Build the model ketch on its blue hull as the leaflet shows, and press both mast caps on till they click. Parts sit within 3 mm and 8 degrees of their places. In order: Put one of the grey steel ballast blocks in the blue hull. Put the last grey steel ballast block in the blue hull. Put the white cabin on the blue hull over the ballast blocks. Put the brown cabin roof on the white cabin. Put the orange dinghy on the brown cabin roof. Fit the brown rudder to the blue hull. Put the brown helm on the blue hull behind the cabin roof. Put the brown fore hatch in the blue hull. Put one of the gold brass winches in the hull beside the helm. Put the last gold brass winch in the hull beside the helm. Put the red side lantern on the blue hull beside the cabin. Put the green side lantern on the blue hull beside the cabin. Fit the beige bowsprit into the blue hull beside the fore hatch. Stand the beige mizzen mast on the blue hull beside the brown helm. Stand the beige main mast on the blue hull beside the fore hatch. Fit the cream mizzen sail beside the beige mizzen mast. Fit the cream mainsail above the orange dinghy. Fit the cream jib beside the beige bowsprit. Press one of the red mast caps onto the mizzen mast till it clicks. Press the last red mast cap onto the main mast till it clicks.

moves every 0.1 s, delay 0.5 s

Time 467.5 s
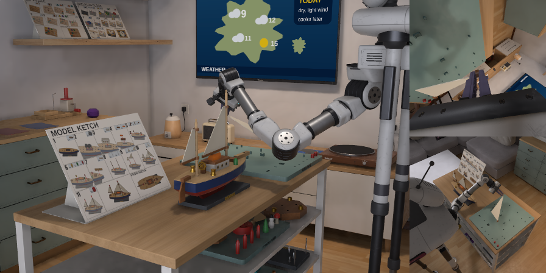C511 R519573763497571570426451546007e568587664

R513471454508500511500
R513471454508500512500
R514471454508500512500
R514471454508500512500
R514471455508500512500
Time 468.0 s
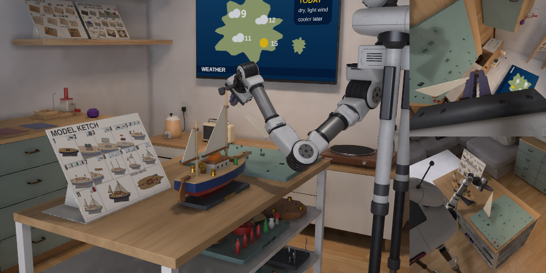C511 R527557737481556580441428536007e580593650

R513471454508500512500
R512471453508500512500
R505474452509500513500
R496478451509500513500
R482487453508500512500
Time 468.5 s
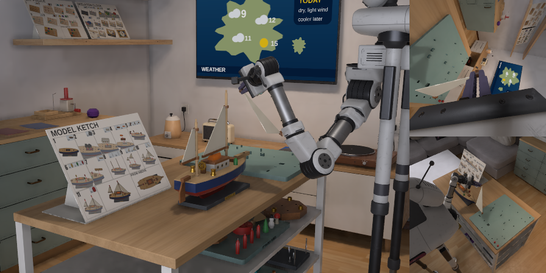C511 R534542713471539587457413525007e591597642

R470494457507500511500
R462500461507500510500
R460504465507500510500
R466510472505499508500
R474514480504499505500
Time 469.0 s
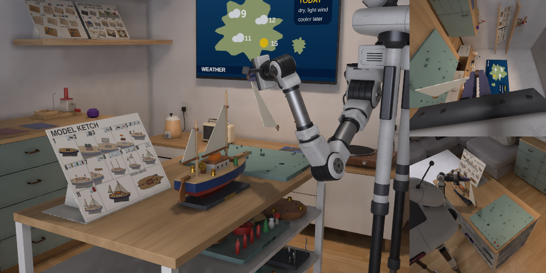C511 R537528689464518591478403511007e598599637

R486513489502499503500
R495510497
hold
hold
R500500500
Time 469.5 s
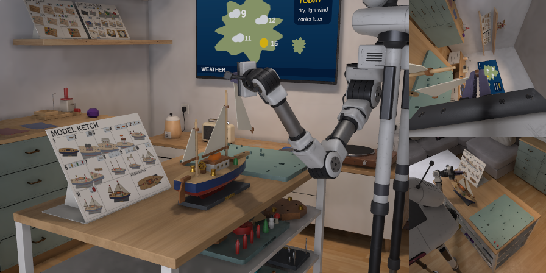C511 R521527670463502593495400500007e595597638

hold
R500501500
R500505499499500500500
R499510498498500500500
R499511499
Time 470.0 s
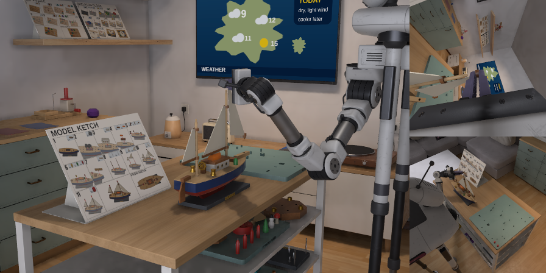C511 R516532666462498592499400497007e595598639

R500509500
R500507500
R500507500
hold
hold
hold
